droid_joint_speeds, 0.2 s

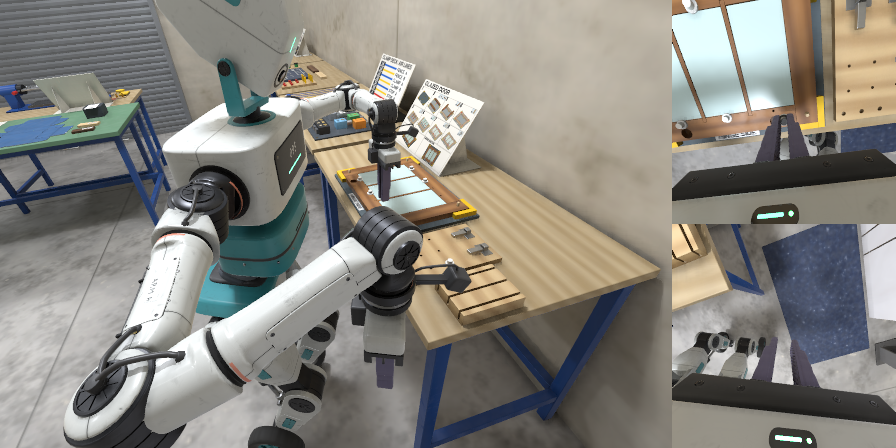R joints 75 77 -60 118 -86 105 41, 370 -365 135, 0 0 -100, 0 -100 0, 24. L joints 82 66 -78 132 -89 95 92, 334 248 82, 0 -1 -100, 44 -90 1, 13. Torso joints 338. Base. Camera 379 -660 629, -18 79 -58, 98 17 -7

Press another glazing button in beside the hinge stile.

[0.00, 0.00, 0.00, 0.00, 0.00, 0.00, 0.00, 0.81, -0.18, 0.36, -0.06, 0.16, -0.17, -0.17, -0.21, 1.00, 0.000, 0.000, 0.000, 0.00]
